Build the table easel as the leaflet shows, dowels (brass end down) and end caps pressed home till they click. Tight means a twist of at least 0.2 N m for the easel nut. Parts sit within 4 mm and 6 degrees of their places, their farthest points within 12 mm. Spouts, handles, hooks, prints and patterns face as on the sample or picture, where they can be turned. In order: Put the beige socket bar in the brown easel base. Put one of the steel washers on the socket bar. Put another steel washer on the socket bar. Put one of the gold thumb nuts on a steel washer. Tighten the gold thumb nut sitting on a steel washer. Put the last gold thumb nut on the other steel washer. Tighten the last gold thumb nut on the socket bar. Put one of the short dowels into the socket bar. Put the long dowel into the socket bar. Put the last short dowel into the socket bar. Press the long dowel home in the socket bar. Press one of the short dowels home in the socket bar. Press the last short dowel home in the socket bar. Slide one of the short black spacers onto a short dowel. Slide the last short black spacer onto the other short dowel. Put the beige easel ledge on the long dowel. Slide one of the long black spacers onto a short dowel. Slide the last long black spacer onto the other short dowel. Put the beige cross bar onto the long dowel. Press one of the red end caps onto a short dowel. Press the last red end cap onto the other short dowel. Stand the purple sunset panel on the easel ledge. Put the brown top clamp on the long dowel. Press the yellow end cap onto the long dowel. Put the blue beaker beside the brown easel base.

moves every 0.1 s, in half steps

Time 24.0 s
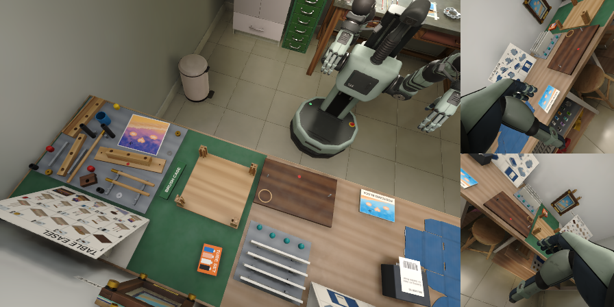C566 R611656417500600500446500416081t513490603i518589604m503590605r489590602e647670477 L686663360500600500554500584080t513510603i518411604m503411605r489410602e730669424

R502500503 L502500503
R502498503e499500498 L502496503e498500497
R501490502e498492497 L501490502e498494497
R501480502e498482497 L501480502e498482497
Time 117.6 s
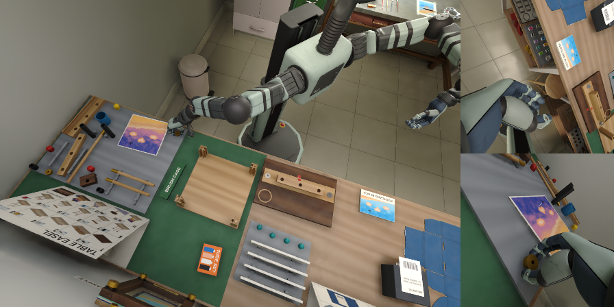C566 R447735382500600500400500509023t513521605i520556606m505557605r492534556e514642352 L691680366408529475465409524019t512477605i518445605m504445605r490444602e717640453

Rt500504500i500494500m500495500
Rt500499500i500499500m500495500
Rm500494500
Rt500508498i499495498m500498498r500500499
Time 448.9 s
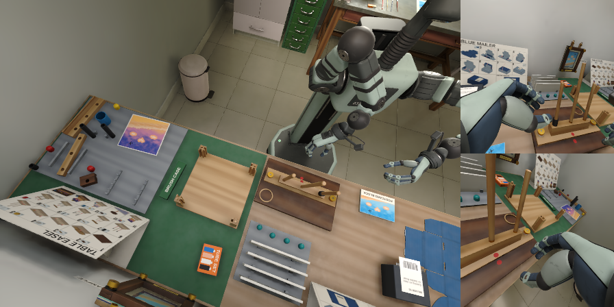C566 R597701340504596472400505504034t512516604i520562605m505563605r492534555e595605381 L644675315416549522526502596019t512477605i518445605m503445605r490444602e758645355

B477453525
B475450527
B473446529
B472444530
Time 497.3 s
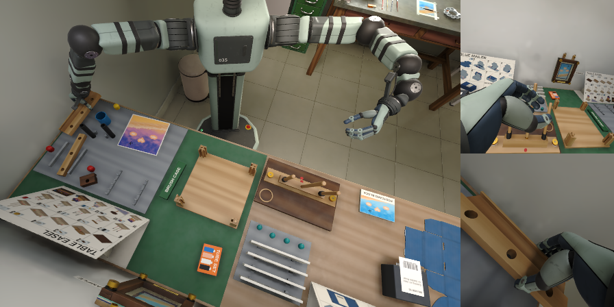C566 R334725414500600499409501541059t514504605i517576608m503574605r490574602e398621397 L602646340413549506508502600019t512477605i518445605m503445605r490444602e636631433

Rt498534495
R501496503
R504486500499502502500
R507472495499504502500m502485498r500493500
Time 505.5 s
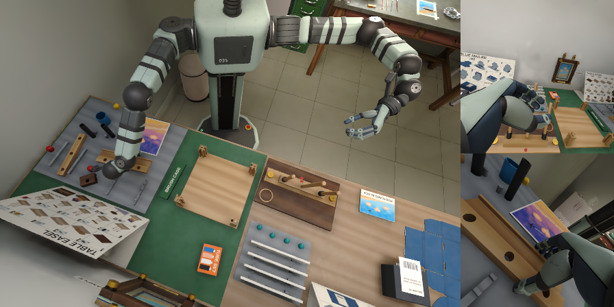C566 R400732344486599503519499598070t513497605i517580607m503581606r489580603e434645365 L602647340413549506508502600019t512477605i518445605m503445605r490444602e636631433

R501460503500494500500i500507498
R500462504500486500500
R497470505502478501500m501501499r501501500
R493480505502470501500i501500500
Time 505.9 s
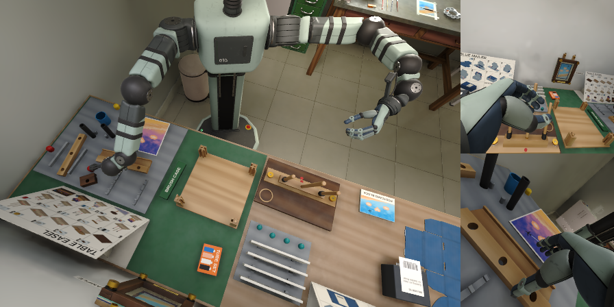C566 R400725344486599502506499600079t513495605i517587605m503585605r489585603e436637365 L602647340413549506508502600019t512477605i518445605m503445605r490444602e636631433

R494486503503464499500
R493488505503462499500i500498500
R493488505503462499500
R491488504503462499500i500499500
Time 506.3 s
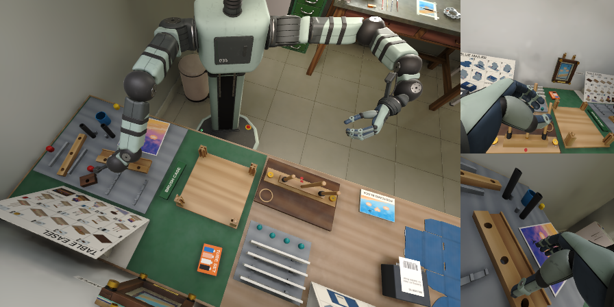C566 R398723345486599500479497598077t513495605i517584605m504585605r490585603e441631364 L602647340413549506508502600019t512477605i518445605m503445605r490444602e636631433

R491490504503462499500
R491488504503462499500
R493488505503462499500
R493488505502462501500
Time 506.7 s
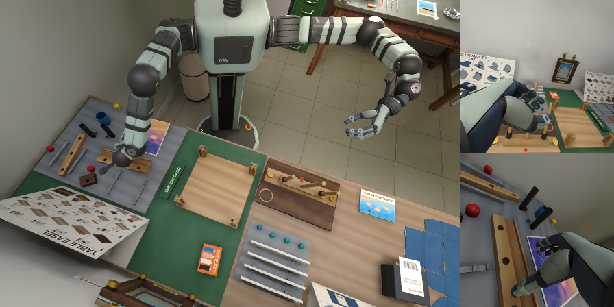C566 R397720345486599498452495588078t513495605i518585605m504585605r490585603e445625364 L602647340413549506508502600019t512477605i518445605m504445605r490444602e636631433

R491490504502464501500
R491490504503464499500
R491492504503462499500
R491494504501462498500
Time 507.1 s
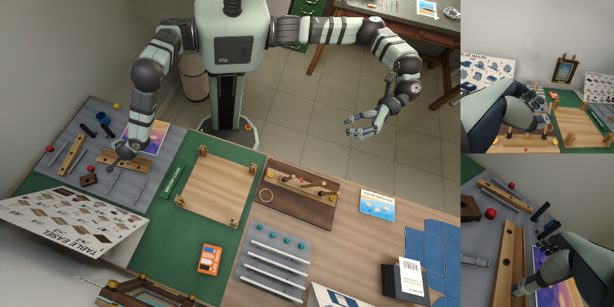C566 R395719346487599496430494571078t513495605i518585605m504585605r490585603e449620365 L602647340413549506508502600019t512477605i518445605m503445605r490444602e636631433

R491498504501462498500
R491500504503462499500e521494499
R492500503503462499500
R492498503503462499500
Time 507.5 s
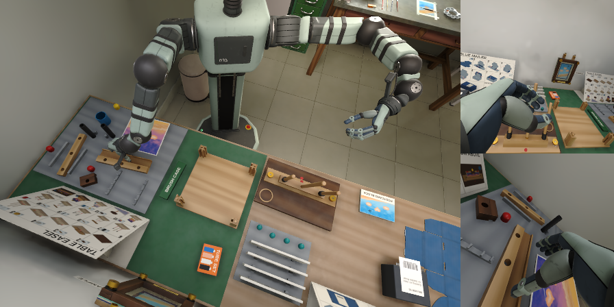C566 R394719346489599495415493552078t513495605i518585605m504585605r490585603e452617366 L602647340413549506508502600019t512477605i518445605m503445605r490444602e636631433

R491498504503462499500
R491500504503464499500
R491500504501462498500
R491500504500462500500
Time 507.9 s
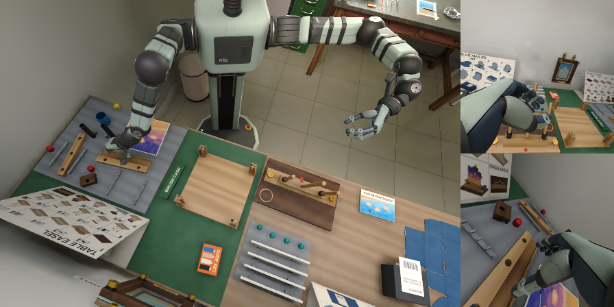C566 R392718346491599493403493523078t513495605i518585605m504585605r490585603e453615366 L602647340413549506508502600019t512477605i518445605m503445605r490444602e636631433

R491500504502462501500
R491500504503462499500
R491500504503462499500
R489500503503464499500
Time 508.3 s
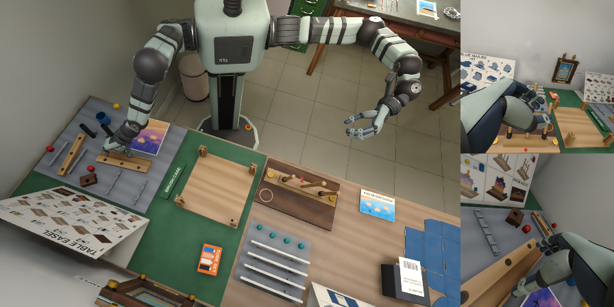C566 R391719347493600493400493495078t513495605i518585605m504585605r490585603e453614367 L602647340413549506508502600019t512477605i518445605m503445605r490444602e636631433

R489500503503464499500
R491500504501462498500
R491500504501462498500
R491500504503462499500
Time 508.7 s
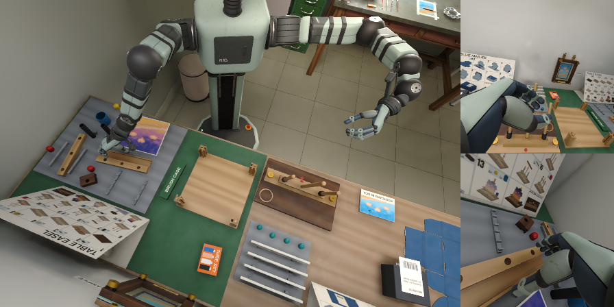C566 R389719347496600493406494468078t513495605i518585605m504585605r490585603e449612368 L602647340413549506508502600019t512477605i518445605m503445605r490444602e636631433

R492502503503462499500
R491504504503462499500e476502503
R489506503503462499500
R492506503503462499500
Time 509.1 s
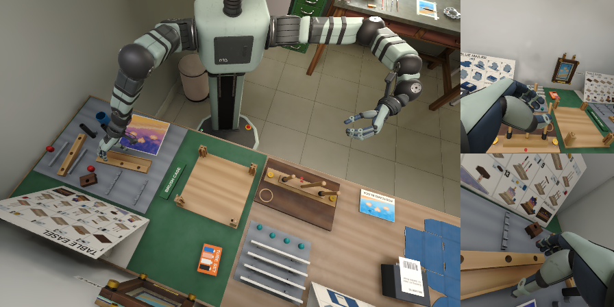C566 R388720347497600495418495443078t513495605i518585605m504585605r490585603e443612369 L602647340413549506508502600019t512477605i518445605m503445605r490444602e636631433

R491506504501462498500
R491506504501462498500
R491506504503462499500
R492506503503462499500
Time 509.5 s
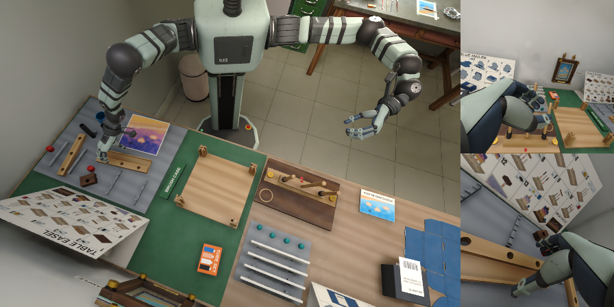C566 R386721348499600496437496423078t513495605i518585605m504585605r490585603e435614371 L602646340413549506508502600019t512477605i518445605m503445605r490444602e636631433

R492504503503462499500
R491504504503462499500
R491504504501462498500
R492506503501462498500
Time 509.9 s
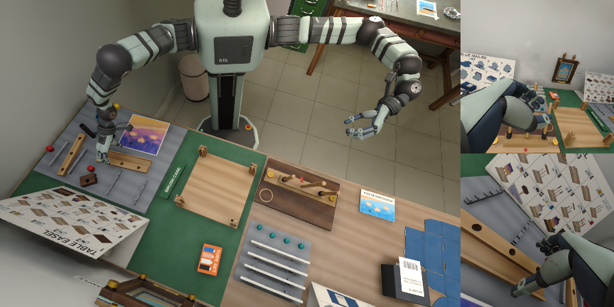C566 R385722348501600497460498408078t513495605i518585605m504585605r490585603e426617373 L602646340413549506508502600019t512477605i518445605m503445605r490444602e636631433

R492506503502466501500
R495504502502474501500
R496502503501484498500
R499500502501492498500
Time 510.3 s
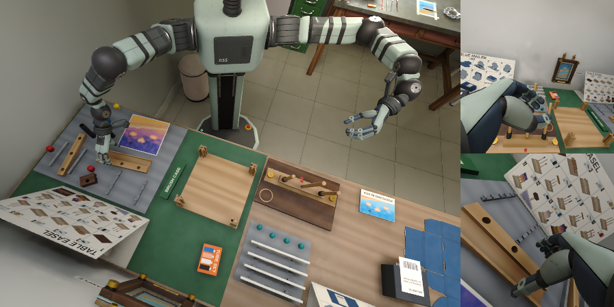C566 R384723348501600499476499403078t513495605i518585605m504585605r490585603e421620375 L602646340413549506508502600019t512477605i518445605m503445605r490444602e636631433

R499498502500498500500
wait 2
R501500503
hold
R499506502
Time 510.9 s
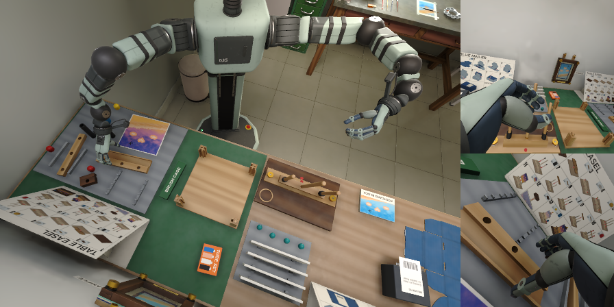C566 R384723348501600499477499403078t513495605i518585605m504585605r490585603e421620375 L602646340413549506508502600019t512477605i518445605m503445605r490444602e636631433

R498516499
R496528498
R497540496
R496544498
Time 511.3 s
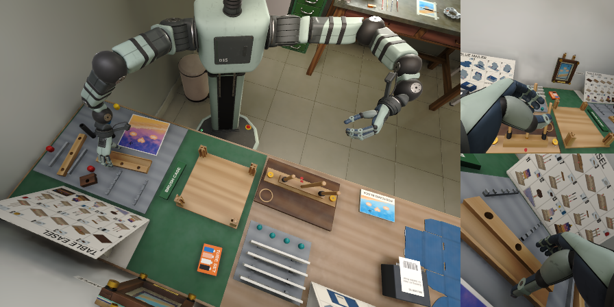C566 R384728347501600499477499403078t513495605i518585605m504585605r490585603e419625374 L602646340413549506508502600019t512477605i518445605m503445605r490444602e636631433

R498538499500500500500
R499526502
R502516501
hold
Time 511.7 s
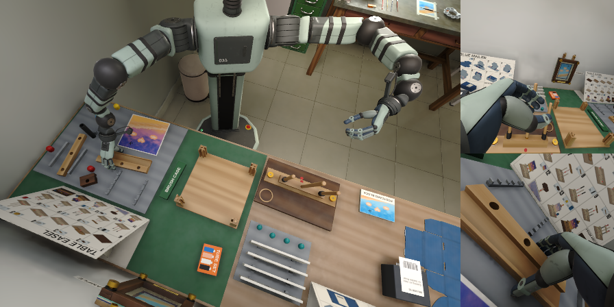C566 R383735347501600499477499403078t513495605i518585605m504585605r490585603e418630374 L602646340413549506508502600019t512477605i518445605m503445605r490444602e636631433

hold
R499498502t500499500i500499500m500499500r500501500
Rt500502500i500496500m500496500r500498500
R499500502t500504500i500495500m500494500r500496500
Rt500504500i500495500m500494500
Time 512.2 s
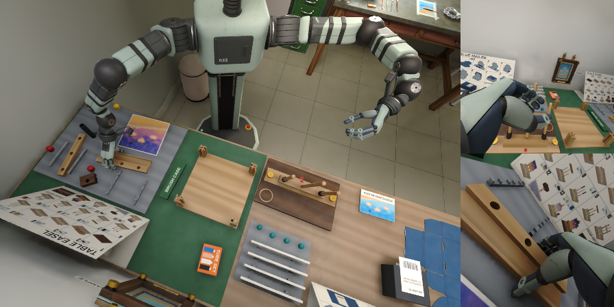C566 R383735347501600499477499403073t513495605i518581605m504581605r490584603e418630374 L602646340413549506508502600019t512477605i518445605m503445605r490444602e636631433

Rt500501500i500495500m500495500r500496500
Rt500495499i500495500m500495500r500496500
Ri500495500m500495500
Ri500495500m500495500r500496500
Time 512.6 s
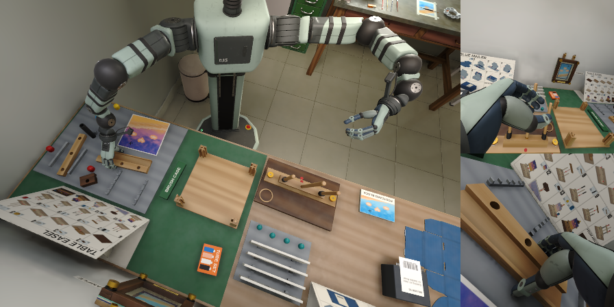C566 R383735347501600499477499403069t513493604i518575605m504575605r490579603e418630374 L602646340413549506508502600019t512477605i518445605m503445605r490444602e636631433

Ri500495500m500495500r500496500
Ri500495500m500495500r500496500
Ri500495500m500495500r500496500
Ri500495500m500495500r500496500
